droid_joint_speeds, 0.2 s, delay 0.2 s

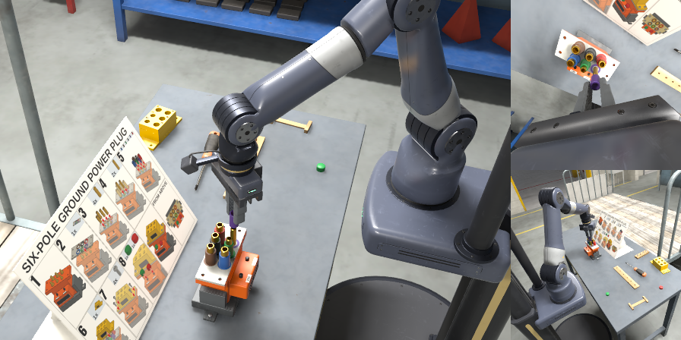R joints -41 33 83 0 65 -4, 409 304 1023, -1 0 -100, 71 -71 0, 17. Torso joints 541. Base. Camera 187 1100 1893, 17 -72 -68, -96 -27 4

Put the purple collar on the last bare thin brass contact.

[-0.01, 0.04, 0.03, 0.00, -0.06, 0.01, 0.87, 0.000, 0.000, 0.000, 0.00]
